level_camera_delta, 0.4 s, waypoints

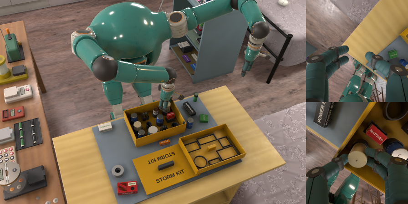R 103 1110 925, 5 99 15, -47 15 -87, 29, tips 0 -23 145, 12 23 147, -12 23 147. L 472 964 1021, 0 100 0, -47 0 -88, 32, tips 0 25 146, 12 -24 147, -12 -24 147. Base. Camera 1893, 2 76 64, 100 -3 0

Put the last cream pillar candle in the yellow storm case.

R499518500500500500485t500515495i500487496m500485496 L500500500t500500500i500500500m500500500
